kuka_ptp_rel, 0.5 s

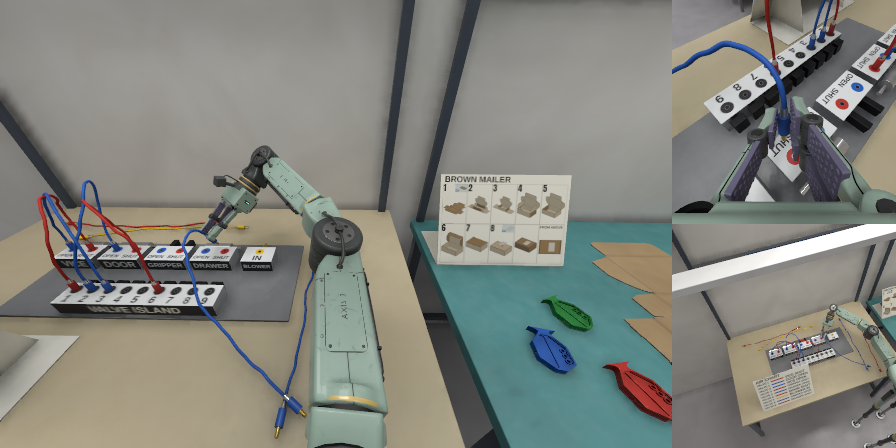R joints 3 95 -80 43 -40 100 -85, 741 354 137, -57 56 -60, 71 71 0, 14. Torso joints 619. Base. Camera 244 3 516, 82 2 -57, 3 -100 0

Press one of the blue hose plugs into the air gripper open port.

PTP_REL {A1 -4.70, A2 -6.98, A3 4.36, A4 2.36, A5 3.56, A6 -23.83, A7 8.28}
GRIP(0.0)
